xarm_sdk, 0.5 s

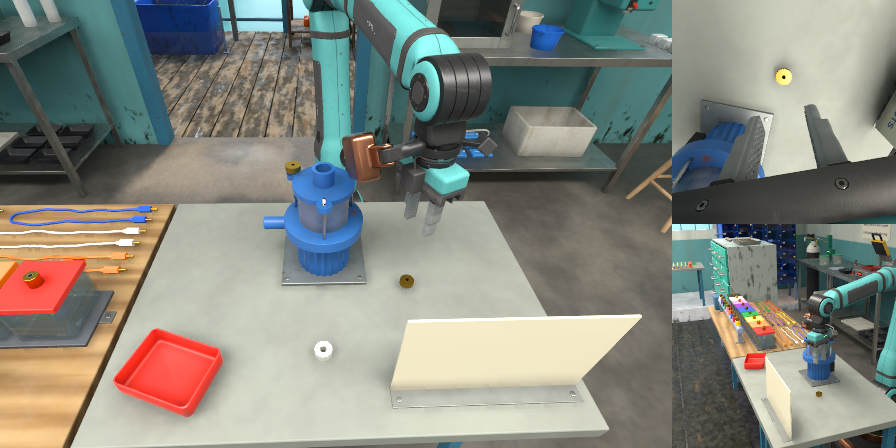R 460 110 174, 1 0 -100, 90 44 1, 39. Camera 927 -60 582, -75 4 -66, 4 100 2
arm.set_servo_cartesian([460.3, 110.2, 174.2, 179.6, 0.1, 116.0])
arm.set_gripper_position(302)

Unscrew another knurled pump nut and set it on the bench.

arm.set_servo_cartesian([392.7, 39.6, 268.6, 179.8, 0.1, 44.1])
